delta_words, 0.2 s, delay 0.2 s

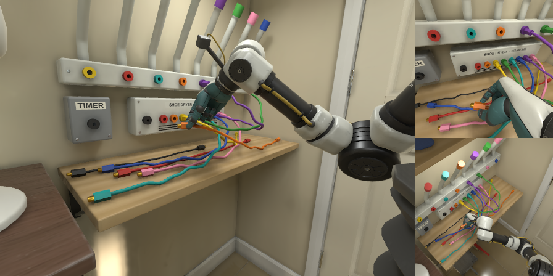R -50 73 544, -54 83 -14, -19 5 98, 5, tips 11 32 125, 16 58 125, 7 45 62, -10 43 55, -22 42 51. Base. Camera 979, 1 20 98, 100 -3 0

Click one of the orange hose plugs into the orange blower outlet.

R left 3 up 6 away 34 tipaway 2 cw 19 tipright 3 close 5t510540480i508465480m500500501r500500501l500500500 B500500500
